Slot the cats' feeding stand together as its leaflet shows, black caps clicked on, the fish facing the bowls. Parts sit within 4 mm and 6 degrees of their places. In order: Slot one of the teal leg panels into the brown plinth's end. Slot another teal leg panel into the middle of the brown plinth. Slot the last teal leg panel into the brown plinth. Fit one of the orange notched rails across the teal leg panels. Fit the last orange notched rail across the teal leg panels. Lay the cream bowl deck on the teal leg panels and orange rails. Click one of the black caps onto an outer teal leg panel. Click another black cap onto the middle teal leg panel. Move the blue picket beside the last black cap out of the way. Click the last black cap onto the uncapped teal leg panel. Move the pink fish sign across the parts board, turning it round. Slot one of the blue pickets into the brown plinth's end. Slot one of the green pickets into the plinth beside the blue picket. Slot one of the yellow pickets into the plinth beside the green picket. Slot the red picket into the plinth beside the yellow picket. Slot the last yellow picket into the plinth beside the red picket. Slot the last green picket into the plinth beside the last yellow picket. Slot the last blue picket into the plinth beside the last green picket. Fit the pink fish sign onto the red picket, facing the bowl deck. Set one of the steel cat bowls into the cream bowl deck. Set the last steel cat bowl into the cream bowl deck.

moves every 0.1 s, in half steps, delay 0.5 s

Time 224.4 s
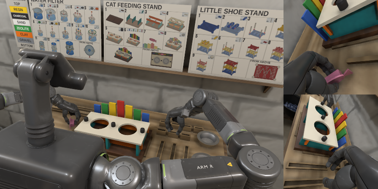C528 R540640430500600500427500568024t515528625i523567626m506566626r490540566l479539559e574601341 L405677491501600500403501475019t515471624i524436625m506437625r490460565l479461559e332616429

L531418493501484496500r500500497l500500498
L549412489502478493500e501464502
L558410486502474491500e505460505
L562412485502472491500r499499498l500499498
L565410486504470491500
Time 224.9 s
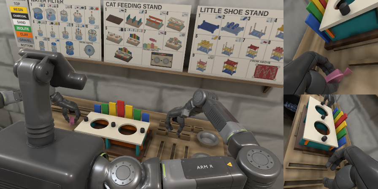C528 R540640430500600500427500568024t515528625i523567626m506566626r490540566l479539559e574601341 L406670491501600500404501474018t516470624i523437625m506437625r491460561l479460554e331614429

L565412486504470491500
L563412487504470491500
L564416484502470491500r500498499l500499499
L568418483504468491500e541448520
L570432485504468491500
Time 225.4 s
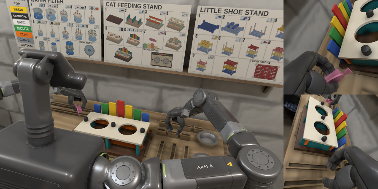C528 R540640430500600500427500568024t515528625i523567626m506566626r490540566l479539559e574601341 L421648488508600503412508453018t516470624i523437625m506437625r490459557l479459552e333605430

L574450484503466489500
L576470483503464489500
L578484481505464488500
L576494481505464488500
L576498481503464489500e580480526
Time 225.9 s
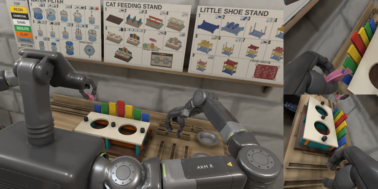C528 R540641430500600500427500568024t515528625i523567626m506566626r490540566l479539559e574601341 L439627485514599509429516431018t516470624i523437625m506437625r490458556l478458551e342593435

L576498483503464489500e591480523
L574498484503466489500e597484519
L563506487504472491500e587490513
L544518494502478493500
L525520499501488496500
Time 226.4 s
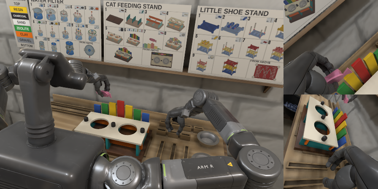C528 R540641430500600500427500568024t515528625i523567626m506566626r490540566l479539559e574601341 L459623481519597518456524413018t516470624i523437625m506437625r490458556l478458551e360588442

L509512502
hold
hold
hold
hold
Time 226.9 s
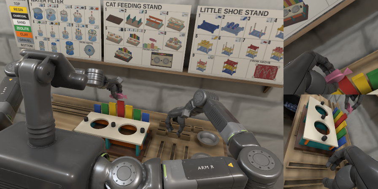C528 R540641430500600500427500568024t515528625i523567626m506566626r490540566l479539559e574601341 L474626479521595524478528407018t516470624i523437625m506437625r490458556l478458551e378586446

hold
L496498499
L494498500
hold
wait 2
L496498495502500499500
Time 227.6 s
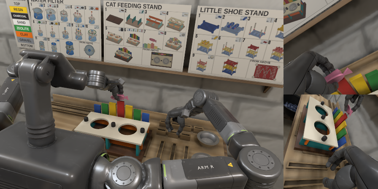C528 R540641430500600500427500568024t515528625i523567626m506566626r490540566l479539559e574601341 L474627480521595524478529407018t516470624i523437625m506437625r490458556l478458551e378586446

L496500493504502499500t500486496m500507498
L495506495
L496512499
L496512501
L498508501
L500506500
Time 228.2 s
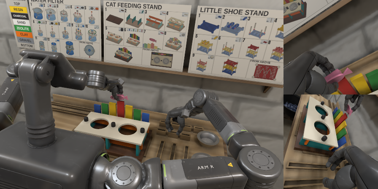C528 R540641430500600500427500568024t515528625i523567626m506566626r490540566l479539559e574601341 L474627479521595525478529407018t516470624i523437625m506437625r490458556l478458551e378587446

L500504500
L505500503
L509496504
L509496504498502501500
L505496505494502502500
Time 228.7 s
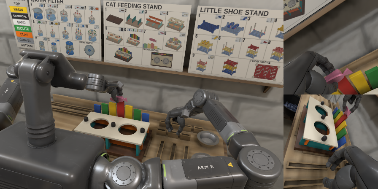C528 R540641430500600500427500568024t515528625i523567626m506566626r490540566l479539559e574601341 L474630480522594525478530407018t515470624i523437625m506437626r490458556l478458551e377589446

L504500505486502508500
L502504506479502514500
L501506504478502518500
L501508502479502520500
L500508500481502520500e534488497
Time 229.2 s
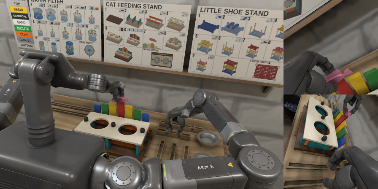C528 R540641430500600500427500568024t515528625i523567626m506566626r490540566l479539559e574601341 L476630481521595524477529407018t515470624i523437625m506437626r490458556l478458551e379589446

L498508499484502517500
L496506501489500511500
L496508501491500505500
hold
L498500501498500501500
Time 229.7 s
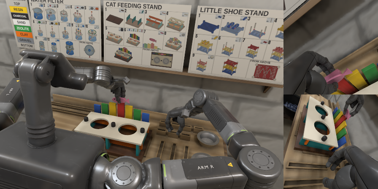C528 R540641430500600500427500568024t515528625i523567626m506566626r490540566l479539559e574601341 L476632481508599507473508404018t515470624i523437625m506437626r490458556l478458551e387587446

hold
L498498499
hold
R501500496499494498500t500498500i500501500m500502500 Lt501493498i500504499m500504498
R504506491501486496500 Lt499500500i500501500m500501500
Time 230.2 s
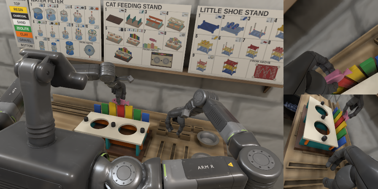C528 R540641430500600500427500568024t515528625i523567626m506566626r490540566l479539559e574601341 L476634481501600498472498404018t515470624i523437625m506437626r490458556l478458551e389587446

R508512485500476492500 L498488499t500501500i500499500m500499500
R514516482501470489500 L498472499t500501500i500498500m500498500
R517518479501464487500 L496448499t500501500i500497500m500497500
R518518476500464485500e501498504 L491422498500502500500t500502500i500497500m500497500
R516518475500462485500e501496504 L467432494500508500500t500508500i500492500m500492500r500500503l500501503
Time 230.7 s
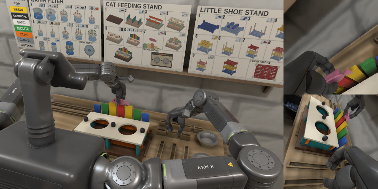C528 R541641430502600500424501565026t515526625i524568626m506568626r490540566l479539559e574601341 L476634482500600498472498404019t515471624i524437625m506437625r490458556l478458551e389587446

R516518477501462487500e499498504 L429472491502518499500t500507500r500501504
R514520477499464488500 L397512489500526500500r500503504l501502506
R514518477498464486500 L387522488499530498500r500502505l500501503e373526491
R516520477500464485500 L389524487499530498500r500501505
R520522474500462485500 L388526485500528500500l500500502
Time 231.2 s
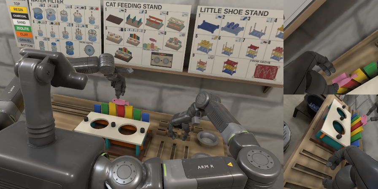C528 R546646424512599503408510539027t515526625i524568626m506568626r490540566l479539559e574601341 L474621481500600498470498405028t515474624i523432625m506432626r490458557l478459551e387582444

R520522474498462486500 L390526485500528500500r500500502
R518518476498464486500 L391526487500528500500r500500502
R516518477501464487500 L391524489500530500500l500500502e398536447
R516520477501464487500 L389526487500530500500e404534439
R518520476500462485500e500500494 L389526487500530500500e411532433
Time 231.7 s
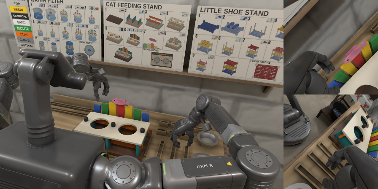C528 R551652419522597509403521507027t515526625i524568626m506568626r490540566l479539559e574602341 L446626478501600499447499415038t515480624i524427625m507427626r490460564l478460556e356589441

R518520476500462485500 L389526487500528500500l501500501
R518518476500464485500 L391522487502528499500
R520522474498464486500 L391526487500528500500
R520522476499464488500 L404522489500526500500
R520522476499464488500 L423518490500522500500
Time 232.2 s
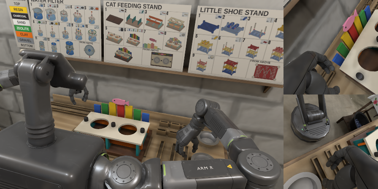C528 R557658413529594517409532475027t515526625i524568626m506568626r490540566l479539559e575604340 L418634475500600499427500431038t515480624i523427625m507427626r490460566l478460559e330599427

R520524482501468487500 L450510493501514502500
R520530490500476492500 L478504496
R515528496501486496500
R508514500499494498500 L500498500500500500500
R502502499499498498500 L500498500
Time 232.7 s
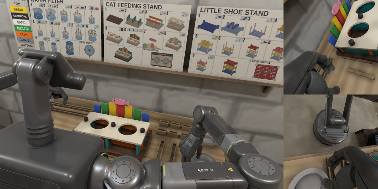C528 R562664408533591527426542448027t515526625i524568626m506568626r490540566l479539559e575605336 L393640473501600500414501450038t515480624i523427625m507427626r490460566l479460560e315606410

hold
hold
hold
hold
L502498499
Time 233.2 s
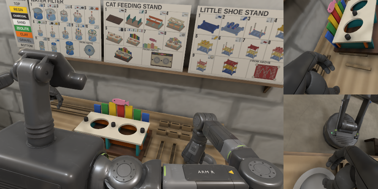C528 R565669407533589531435545439027t515526625i524568626m506568626r490540566l479539559e575606336 L390640472500600500412500452038t515480624i523427625m507427626r490460566l479460560e314606408

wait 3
R505514505t500507500i500493500m500494500
R509526510
R508522508t500507499i500493499
Rt500507499i500493499m500494499
Ri500494500m500494500
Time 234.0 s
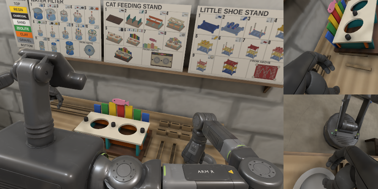C528 R565669407533589531435545439027t515526625i524568626m506568626r490540566l479539559e575606336 L391640472500600500412500452038t515480624i523427625m507427626r490460566l479460560e315606409

hold
Rt500503500i500495500m500495500
Rt500503500i500494499m500494499
Rt500502500i500498499
Rt501504499i499497499m500499499
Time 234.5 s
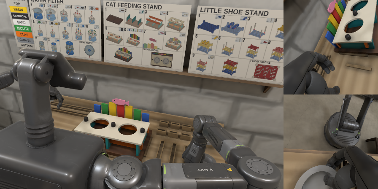C528 R567673408533589531435545439009t515535624i524558625m506560625r490540566l479539559e575607337 L391641472500600500412500452038t515480624i523427625m507427626r490460566l479460560e315606409

Rt502513496i498495498m499497498r500500498l500500498
R498484499t502520492i498491497m499493496r500500497
R496460499t502521491i498490496m499492496l501500497
R481438505i498489496m499491496r500500497
R454430515501502502500m499490495r500500497l501501498
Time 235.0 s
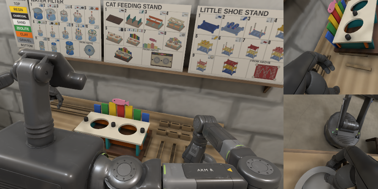C528 R566673408533589531435545439001t515537625i524553625m507553625r490540566l479539559e575607337 L391640472500600500412500452038t515480624i523427625m507427626r490460566l479460560e315606409

R430430525501504502500l500500498e499472540
R417432531500504500500i497491496r500500497l500500498e495464551
R413434532500504500500e491464557
R413434532501504502500r500500497l500501498e487466559
R413436530501506502500e484464562
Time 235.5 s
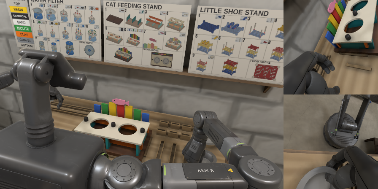C528 R564664409533589531435546439000t514539624i524552625m505553625r490540563l479539556e575605338 L391640472500600500412500452038t515480624i523427625m507427626r490460566l479460560e315606409

R415436530e480462564
R413434530501504502500t504520492r499501498l500501498e474456565
R415436530501504502500e470456564
R413434530501504502500e466454563
R415436530501504502500r500502499e459454563
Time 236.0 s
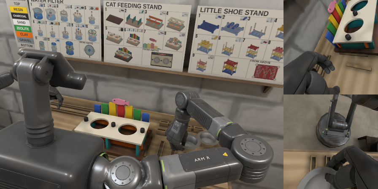C528 R543647417533589530432545442000t514539624i523551625m505553624r491540559l479540553e572596353 L391641472500600500412500452038t515480624i523427625m507427626r490460566l479460560e315606409

R413440532501506502500e455456562
R412446533e449460564
R407462532502504501500e443462563
R401486533502506501500e441472564
R400510536502506501500e438484567
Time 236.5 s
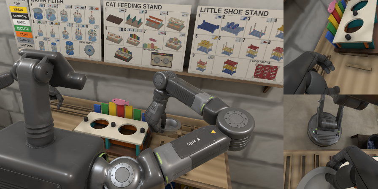C528 R520631425534590529429544445000t514539624i523551625m505553624r490541556l478541551e564584370 L391641472500600500412500452038t515480624i523427625m507427626r490460566l479460560e315606409

R400524536501504502500e435490566
R404532535501504502500
R404534535501506502500
R404534535502506501500
R404534535503504503500e422508555
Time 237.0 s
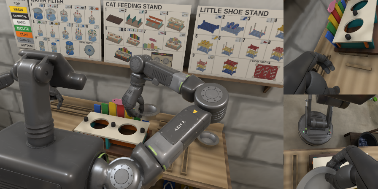C528 R496622435534590527426544448000t514539624i523551625m505553624r490542556l478541551e549576387 L390641472500600500412500452038t515480624i523427625m507427626r490460566l479460560e314606409

R404534535503504503500e420510549
R404534535502504501500e411512547
R406534534502504501500e410518543
R408536534502504501500e411522537
R424540527501504502500t503521492m500492496
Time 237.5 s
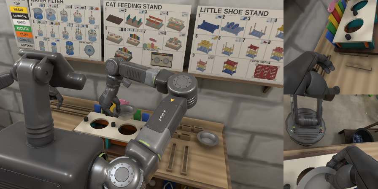C528 R470630444535590526424543452000t514539624i523551625m505552624r490542556l478541551e530577403 L390641472500600500412500452038t515480624i523427625m507427626r490460566l479460560e315606409

R454544515
R483536507502502501500
R498516501
Re501512504
hold
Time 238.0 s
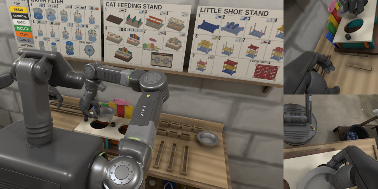C528 R445640454535590525421543455000t514539624i523551625m505552624r490542556l478541551e508582413 L390641472500600500412500452038t515480624i523427625m507427626r490460566l479460560e315606409

hold
R509506495501496512500
R514516492501494520500
R517522493498496521500
R510518497495498518500
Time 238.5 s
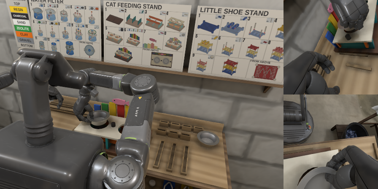C528 R441646455535590525420542457000t514539624i523551625m505553625r490542556l478541551e506586415 L390641472500600500412500452038t515480624i523427625m507427626r490460566l479460560e315606409

R504512499493500512500
R502506499496500509500
R502504499497500505500
R503502497
hold
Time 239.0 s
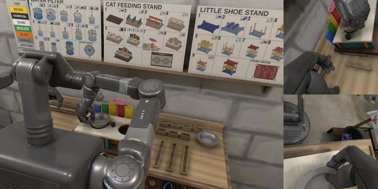C528 R443650454523594525417532454000t514539624i523551625m505553625r490542556l478541551e515592415 L391640472500600500412500452038t515480624i523427625m507427626r490460566l479460560e315606409

hold
hold
hold
hold
R504498499
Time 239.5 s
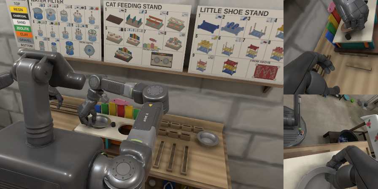C528 R443652455517596522416526453000t514539624i523551625m505553625r490542556l478541551e516594415 L390641472500600500412500452038t515480624i523427625m507427626r490460566l479460560e314606409

Re499494498
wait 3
R501498496t502516494i498494498m500493497
Rt501506498i499498499m500498499
R499496496t500499500i500501500m500501500
R499494496t500499500m500501500
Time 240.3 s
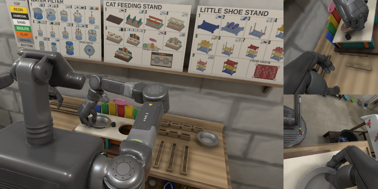C528 R443652455518596522416526453000t514539624i523551625m505553625r490542556l478541551e517594415 L390641472500600500412500452038t515480624i523427625m507427626r490460566l479460560e315606409

R499494496t500498500i500502500m500502500
R499494496t500498500i500502500m500503500
R499494496t501495500i500507500m500506500r500499501l500499501
R499494496t501490500i500512500m500511500r500497503l501498503
R499496496t501486500i500516500m501515500r500498506l500498505
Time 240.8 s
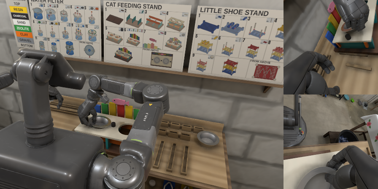C528 R443652454518596522416526453001t514537624i523553625m505554625r490542556l478541551e516593415 L390641472500600500412500452038t515480624i523427625m507427626r490460566l479460560e315606409

R499496496
R499496496r500500503
R499492496i500503500r500500502l501500502
R499478496r500500502l501500502
R503464497r500500502
